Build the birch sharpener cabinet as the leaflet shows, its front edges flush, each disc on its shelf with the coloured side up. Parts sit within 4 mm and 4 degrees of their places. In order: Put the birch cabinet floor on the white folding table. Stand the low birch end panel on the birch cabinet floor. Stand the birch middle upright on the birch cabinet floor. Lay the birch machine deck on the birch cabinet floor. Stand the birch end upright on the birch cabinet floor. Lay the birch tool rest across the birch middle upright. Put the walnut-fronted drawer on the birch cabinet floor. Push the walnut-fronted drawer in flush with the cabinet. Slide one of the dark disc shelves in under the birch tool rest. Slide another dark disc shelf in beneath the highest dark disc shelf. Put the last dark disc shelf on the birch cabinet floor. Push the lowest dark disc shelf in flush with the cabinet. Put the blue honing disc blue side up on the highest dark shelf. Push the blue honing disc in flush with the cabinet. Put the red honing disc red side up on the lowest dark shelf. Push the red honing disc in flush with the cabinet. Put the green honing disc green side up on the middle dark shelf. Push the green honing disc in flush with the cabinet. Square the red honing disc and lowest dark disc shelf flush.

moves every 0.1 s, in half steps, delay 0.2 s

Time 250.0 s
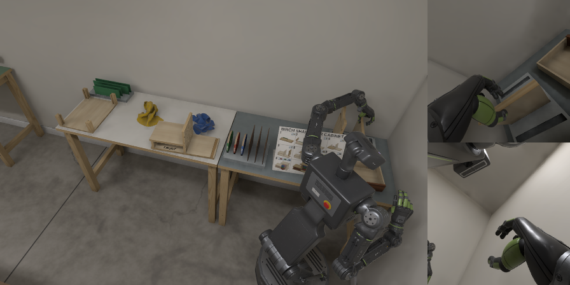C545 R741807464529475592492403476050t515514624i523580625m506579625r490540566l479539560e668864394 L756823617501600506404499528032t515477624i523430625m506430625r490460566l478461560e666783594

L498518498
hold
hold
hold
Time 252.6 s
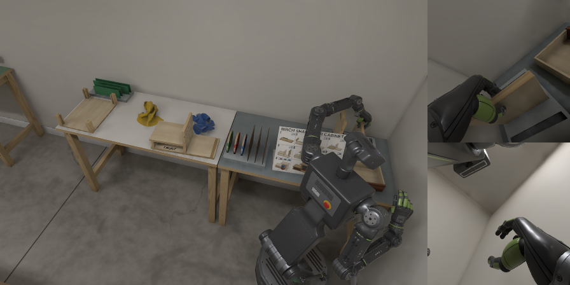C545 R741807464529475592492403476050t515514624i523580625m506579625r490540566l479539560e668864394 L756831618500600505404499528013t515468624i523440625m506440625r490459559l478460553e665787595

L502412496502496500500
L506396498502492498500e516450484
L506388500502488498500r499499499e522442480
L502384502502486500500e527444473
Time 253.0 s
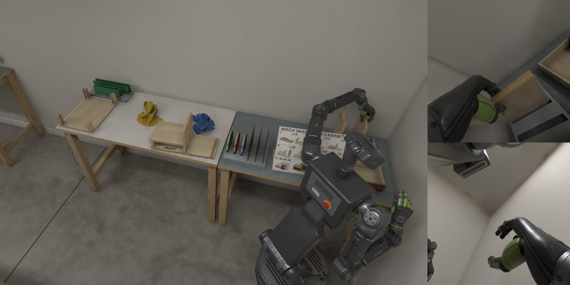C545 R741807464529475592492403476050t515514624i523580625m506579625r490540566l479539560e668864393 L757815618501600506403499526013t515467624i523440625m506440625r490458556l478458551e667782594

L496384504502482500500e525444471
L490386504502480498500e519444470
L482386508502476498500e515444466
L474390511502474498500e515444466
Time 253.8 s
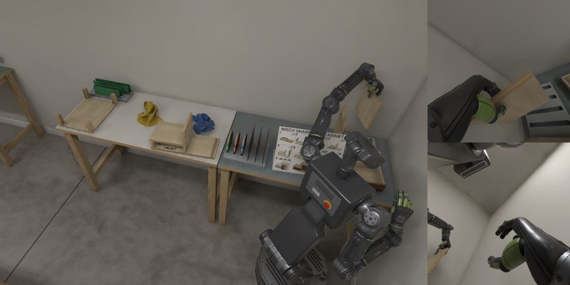C545 R741807464529475592492403476050t515514624i523580625m506579625r490540566l479539560e668863394 L751769623501600509400502493013t515467624i523440625m506440625r489458556l478458551e673757582

L438444523504462498500e456474503
L436454521504462498500e448482507
L434464521504462498500e446488509
L432472521504464498500e446492509
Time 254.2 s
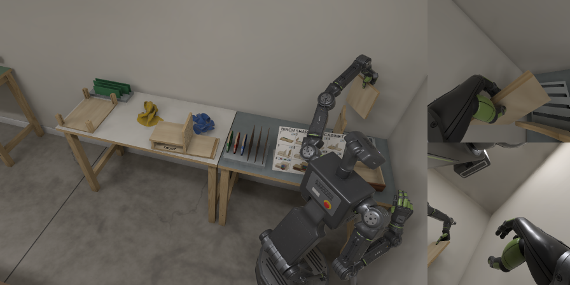C545 R741807464529475592492403476050t515514624i523580625m506579625r490540566l479539560e668863394 L738755629500599512407504464013t515467624i523440625m506440625r489458556l478458551e665750582

L430480521504464498500e444496511
L430486521504462498500e444500509
L430492523504462498500e448502509
L430496523504464498500e450506509
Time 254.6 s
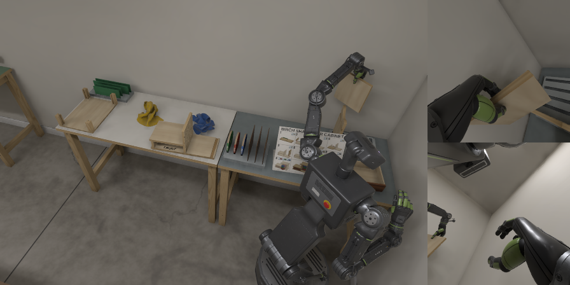C545 R741807464529475592492403476050t515514624i523580625m506579625r490540566l479539560e668863394 L723751635498599515421508440013t515467624i523440625m506440625r489458556l478458551e652748584

L428498521504464498500e452508509
L428504521504462498500e454512507
L430508523502462498500e458514507
L430510523502462498500e460514505
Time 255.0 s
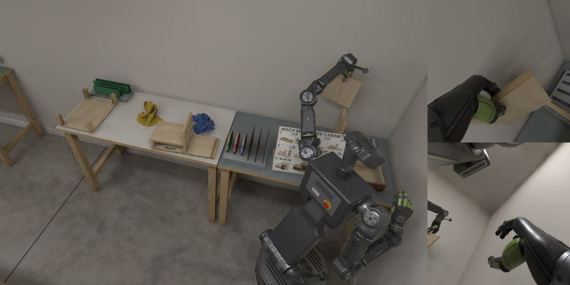C545 R741807464529475592492403476050t515514624i523580625m506579625r490540566l479539560e668863394 L708751641496599517441511420013t515467624i523440625m506440625r489458556l478458551e640750587

L432512523504462498500
L436518523504462498500
L442518523504464498500
L446516523504466500500
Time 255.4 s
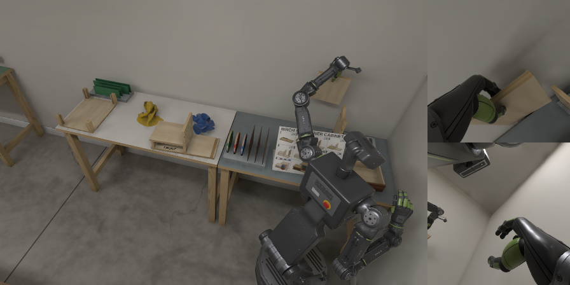C545 R741807464529475592492403476050t515514624i523580625m506579625r490540566l479539560e668864394 L692755647493598517467514407013t515467624i523440625m506440625r489458556l478458551e631753588

L462512521502470500500
L484506518502480500500
L498502510502490500500e510508506
L502496502
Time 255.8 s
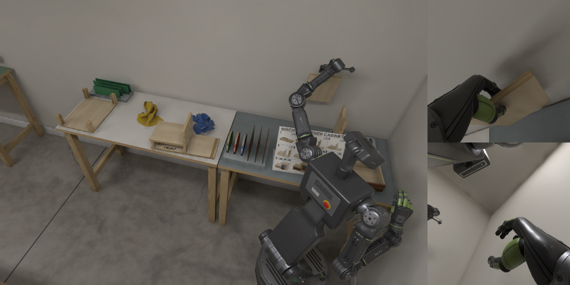C545 R741807464529475592492403476050t515514624i523580625m506579625r490540566l479539560e668864394 L682760653491598517491516402013t515467624i523440625m506440625r489458556l478458551e627757590

hold
hold
Lt503476491m499513493r500499500
hold
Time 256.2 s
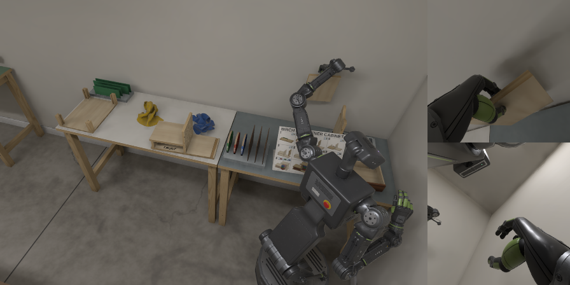C545 R741807464529475592492403476050t515514624i523580625m506579625r490540566l479539560e668863394 L682760655490598517493517402013t515467624i523440625m506440626r489458556l478458551e628758591

hold
hold
L500492494
hold
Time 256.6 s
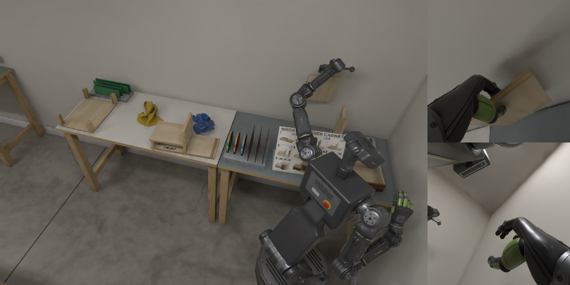C545 R741807464529475592492403476050t515514624i523580625m506579625r490540566l479539560e668863394 L682760655490598517493517402012t515467624i523440625m505440625r490457556l478458551e628758591

hold
hold
B500500503
B500500510
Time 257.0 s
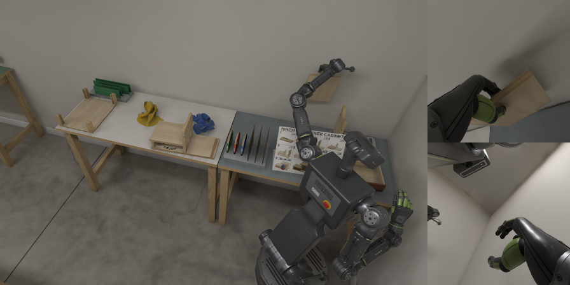C545 R741807464529475592492403476050t515514624i523580625m506579625r490540566l479539560e668863394 L682760654490598517493517402012t515467624i523440625m505440625r490457556l478458551e628758591

B500500521
B501500533
B501501543
B501501552
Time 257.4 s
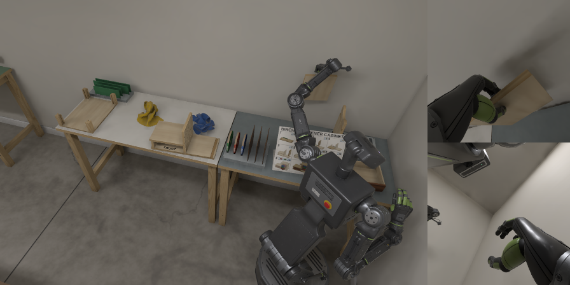C545 R741807468525475593493403476050t515514624i523580625m506579625r490540566l479539560e670863394 L674760655489598517498517401012t515467624i523440625m505440625r490457556l478458551e625758590

B501501560
B502501567
B502501572
B502501575
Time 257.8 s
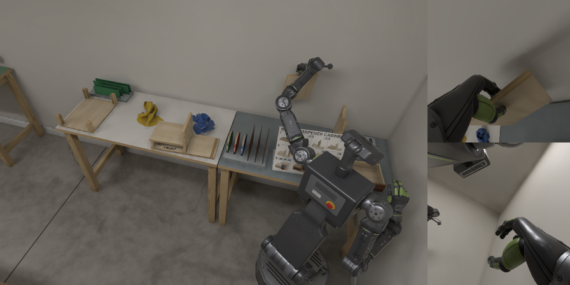C545 R740807485506475597498403475050t515514624i523580625m506579625r490540566l479539560e685863399 L637760656486598514517517403012t515467624i523440625m505440625r490457556l478458551e600758581

B501501577
B501501577
B502500576
B502500572
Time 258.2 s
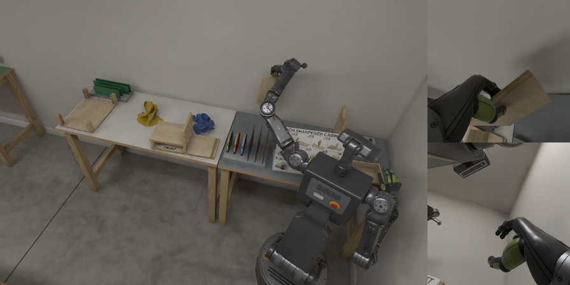C545 R735807503486475596503403475050t515514624i523580625m506579625r490540566l479539560e697863406 L600760649484598511536517408012t515467624i523440625m505440625r490457556l478458551e581758571

B501501567
B501501561
B501501553
B501501544
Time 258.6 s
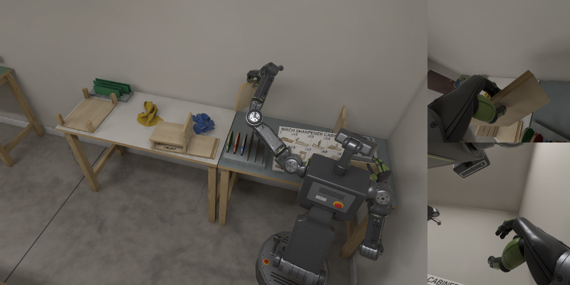C545 R726807519466475591508403476050t515514624i523580625m506579625r490540566l479539560e710863418 L562760633481598508555517418012t515467624i523440625m505440625r490457556l478458551e561758552

B501500535
B501500524
B500500512
hold
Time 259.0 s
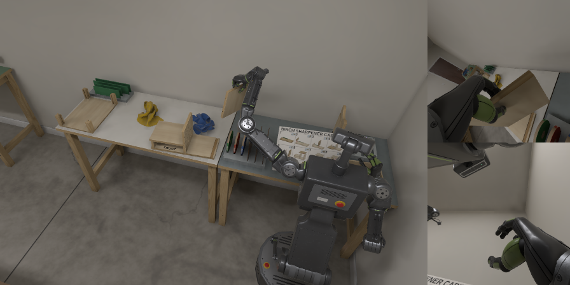C545 R718807529454475585511403477050t515514624i523580625m506579625r490540566l479539560e717863427 L541760620481598505566517426012t515468624i523440625m505440625r490457556l478458551e549758537

hold
hold
hold
L494514494500496500500
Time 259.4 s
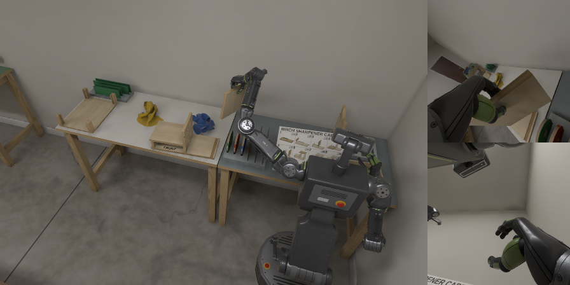C545 R718807529454475585512403477050t515514624i523580625m506579625r490540566l479539560e717863427 L540760619481598505566517427012t515467624i523440625m505440625r490457556l478458551e548758536

L484538488502492500500
L472564485502486500500
L464582483502478500500t501476491m500512494
L462592481502472500500
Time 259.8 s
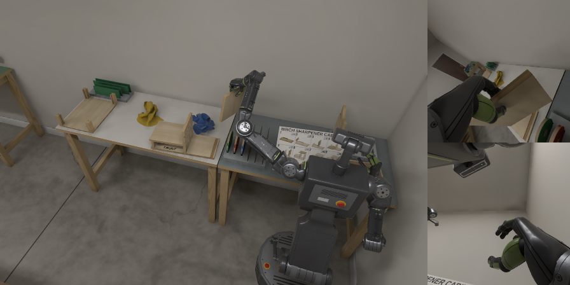C545 R718807529454475585512403477050t515514624i523580625m506579625r490540566l479539560e717863427 L536769618480598505570517431012t515468624i523440625m505440625r490457556l478458551e544764534

L462592479504470502500
L464592481504468502500e478544482
L462592481504466500500e482540482
L462590481504466500500e486538488
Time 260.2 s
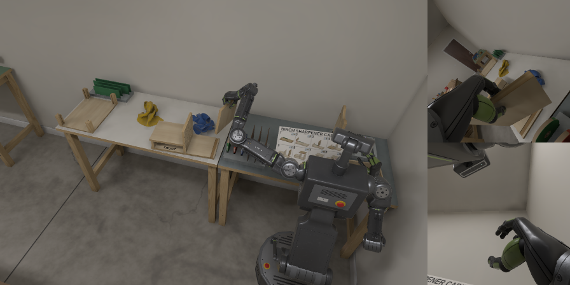C545 R718807529454475585511403477050t515514624i523580625m506579625r490540566l479539560e717864427 L527791614479598502584519449012t514468624i523440625m506440625r490457556l478458551e538776531

L462592481502468500500e488540488
L462592481502472500500
L464584483502476500500
L472564485502484500500
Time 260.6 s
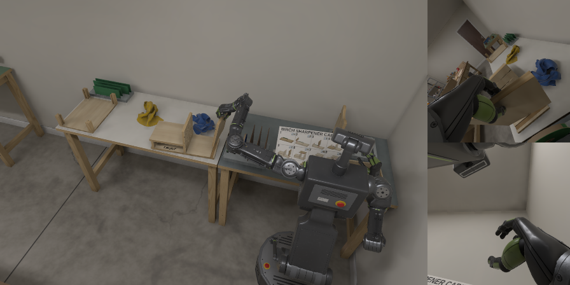C545 R718807529454475585511403477050t515514624i523580625m506579625r490540566l479539560e717863427 L519810610479598500593520468012t514468624i523440625m506440625r490457556l478458551e535783529

L482542488502490502500
L492518492
hold
hold
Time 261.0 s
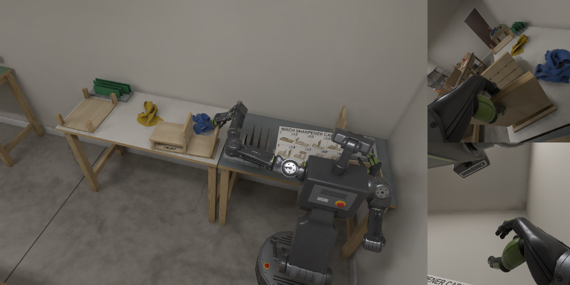C545 R718807529454475585511403477050t515514624i523580625m506579625r490540566l479539560e717863427 L513824608479598499596521479012t514468624i523440625m506440625r490457556l478458551e534788527

hold
hold
hold
L502494500t503476491
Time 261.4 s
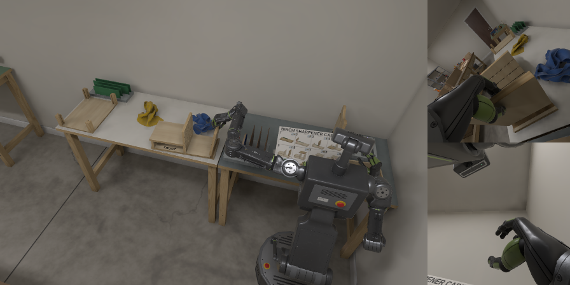C545 R718807529454475585512403477050t515514624i523580625m506579625r490540566l479539560e717863427 L513824608479598499596521479012t514468624i523440625m506440625r490457556l478458551e534788526

hold
L504494500
hold
hold
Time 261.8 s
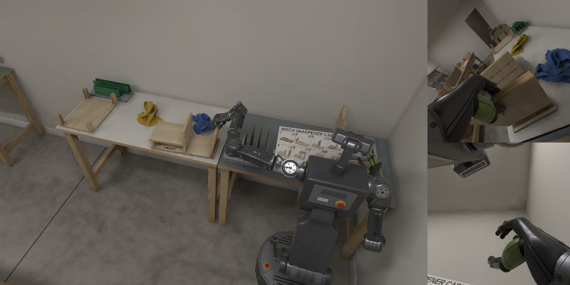C545 R718807529454475585511403477050t515514624i523580625m506579625r490540566l479539560e717863427 L513824608479598499596521479013t514468624i523440625m506440625r490457556l478458551e534788527

hold
L498506498500498500500
L496518498
L500518498502498500500
L508510496
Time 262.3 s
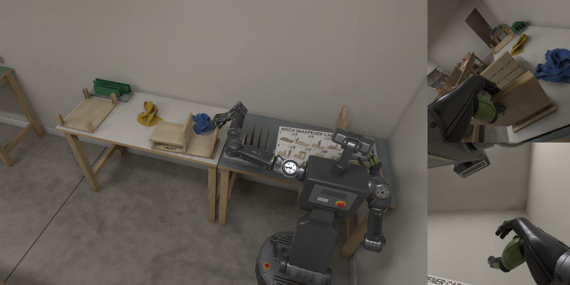C545 R718807529454475585512403477050t515514624i523580625m506579625r490540566l479539560e717863427 L512826608479598499596520480013t514468624i523440625m506440625r490457556l478458551e534788527

L516502496
L520498494
L518496494500500500500
L512496496498500496500
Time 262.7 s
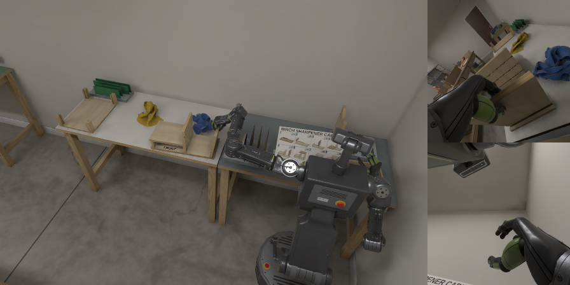C545 R718807529454475585511403477050t515514624i523580625m506579625r490540566l479539560e717863427 L513829608479598500596520481013t515468624i523440625m506440625r490457556l478458551e534789527

L504496498498500492500
L496496500498500490500
L490494502498500490500
L490494502498500490500
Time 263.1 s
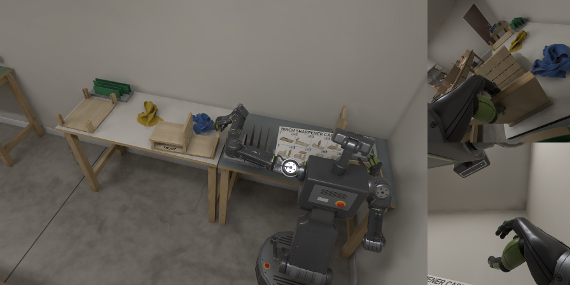C545 R718807529454475585512403477050t515514624i523580625m506579625r490540566l479539560e717863427 L516830607482598499597517481013t515468624i523441625m506440625r490457556l478458551e534789527

L492494500498500490500
L492494500498500490500
L488494502500500490500
L482496502500500490500
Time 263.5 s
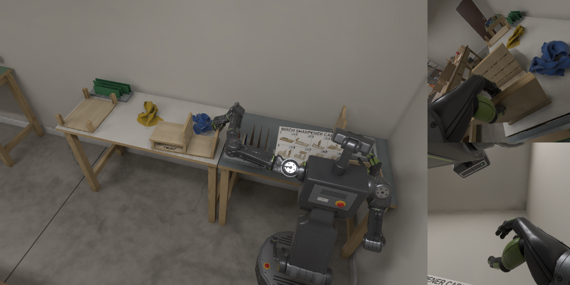C545 R718807529454475585511403477050t515514624i523580625m506579625r490540566l479539560e717863427 L513830608490599497598510480013t515468624i523441625m506440625r490457556l478458551e534788527

L478496502498500492500
L476496504498500494500
L486494502500500496500
hold
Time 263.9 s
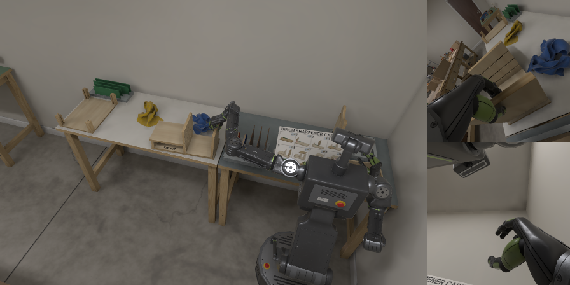C545 R718807529454475585511403477050t515514624i523580625m506579625r490540566l479539560e717863427 L509830608497600495598502480013t515468624i523441625m506441625r490457556l478458551e534788528

hold
L504496498t502481493i499509497m500509496
Lt501493498i500503499m500503499
Lt500501500i500499500m500499500
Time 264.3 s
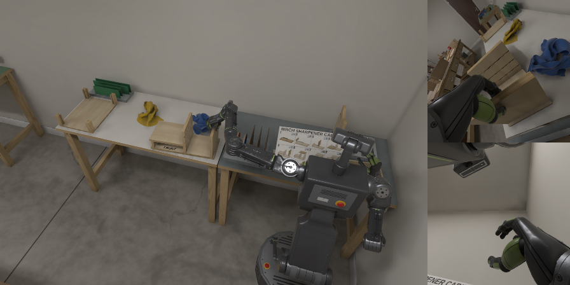C545 R718807529454475585512403477050t515514624i523580625m506579625r490540566l479539560e717863427 L507830609499600495598500480013t515468624i523441625m506441625r490457556l478458551e535787529

Lt500503500i500497500m500497500
Lt500505500i500495500m500495500
Lt500512500i500487500m500487500r500502503l501502502
Lt500509500i500489500m500489500r501503504l500501503
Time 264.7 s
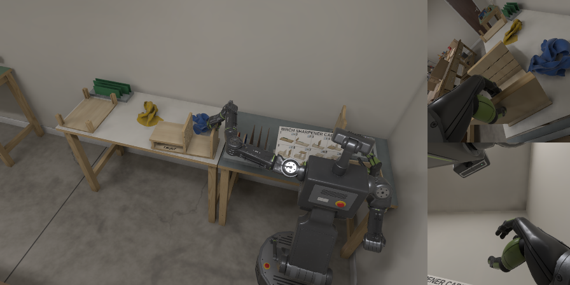C545 R718807529454475585512403477050t515514624i523580625m506579625r490540566l479539560e717863427 L507830609499600495598501480017t515470624i524439625m506439625r490457556l478458551e535787529

Lt500505500m500493500r500502506l501502506
hold
Ll500500503
Lr500500502l500500502
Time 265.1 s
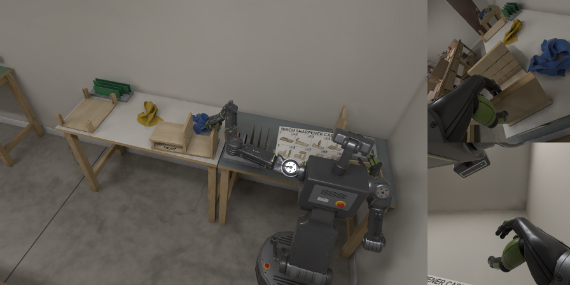C545 R718807529454475585512403477050t515514624i523580625m506579625r490540566l479539560e717863427 L507830609499600495598501480038t515480624i524427625m506427625r490460561l478460556e535787529

Lr500500502l500500502
Lr500500502
Lr500500502
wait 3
L502476502t501496500i500501500m500501500
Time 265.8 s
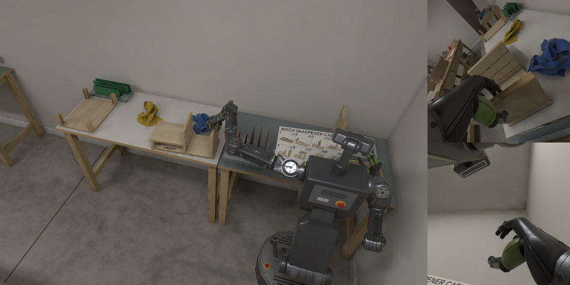C545 R718807529454475585512403477050t515514624i523580625m506579625r490540566l479539560e717863427 L507830609499600495598501480038t515480624i524427625m506427625r490460566l478461559e535787529

L502450504t501488498i500505499m500505499r500500498l501500499
L504428504498502500500t501495499i500502500m500502500r501500500l501500500
L508418508498504502500t501488497i499506499m500506498r500500498l500500499
L528428523496512506500t499505501i500500501m500500501r500500501l500500501
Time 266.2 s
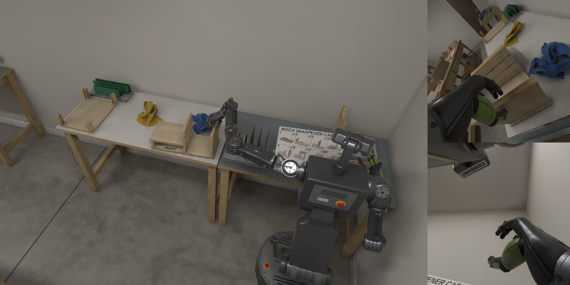C545 R718807529454475585512403477050t515514624i523580625m506579625r490540566l479539560e717863427 L507821610499600495598500480027t516472623i524430625m506430625r490460565l479461559e536785530

L553448541494522508500m500499501
L571472555492530510500t499508502e531466539
L579490560492534512500
L585500558492534512500
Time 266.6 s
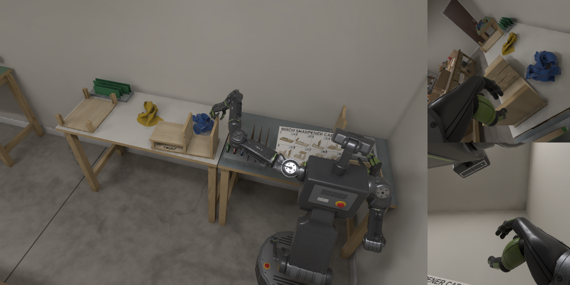C545 R718807529454475585512403477050t515514624i523580625m506579625r490540566l479539560e717863427 L515810616494600492595503468030t515475624i524430626m506430625r490460566l479461559e539780535

L589506554490534512500
L591508550490534512500
L593510546492536510500
L595514542492536508500e537488535
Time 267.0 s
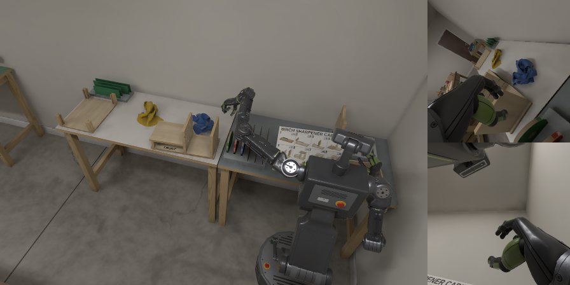C545 R718807529454475585512403477050t515514624i523580625m506579625r490540566l479539560e717864427 L533811629482598488583509445032t515477625i524430626m506430625r490460566l479461560e547775544

L595516538490534508500e541488533
L597518534490534508500e541492533
L599520532490536506500e541496531
L601522528490536506500
